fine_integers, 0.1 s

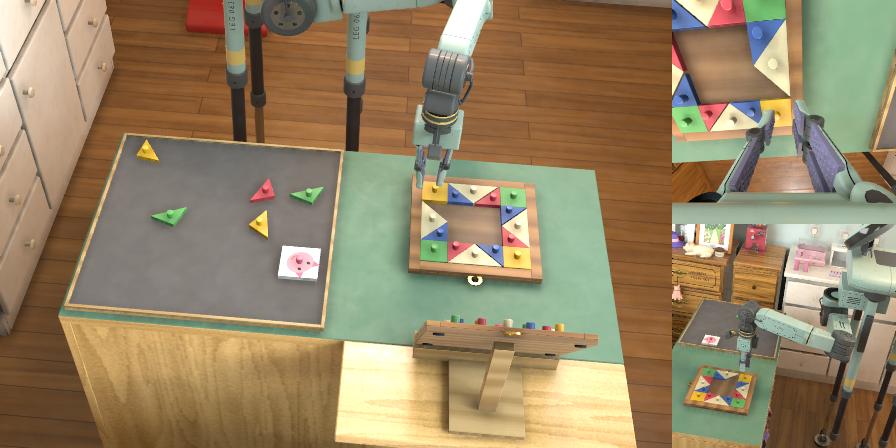R 570 313 816, 0 0 -100, -8 -100 0, 24. Base. Camera 1782 208 2022, -66 -4 -75, -9 100 3
57027,31261,81590,-31361,1242,-40,2389,0,0,0

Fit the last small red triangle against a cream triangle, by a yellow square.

57503,25163,81784,-31387,1250,-17,2389,-9,18,2
